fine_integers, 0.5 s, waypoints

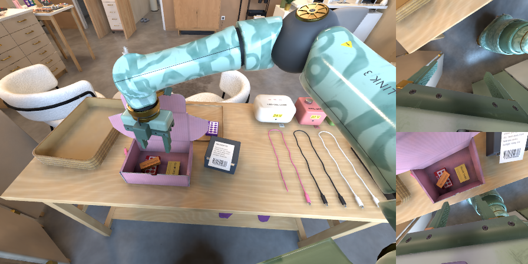R 445 19 210, 0 0 -100, -46 -89 0, 60. L 331 360 255, -1 1 -100, -86 -50 0, 110. Base. Head -15 47. Camera 134 -21 578, 66 -17 -73, -26 -97 0
44545,1919,20963,30491,-7455,-1,6002,33064,35987,25528,-27225,15638,140,11000,0,0,0,-2586,8206

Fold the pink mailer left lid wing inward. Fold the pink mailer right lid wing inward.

44581,1971,20958,30480,-7454,-2,6002,33081,36034,25522,-27232,15643,134,11000,-2167,9835,-1513,-2573,8207
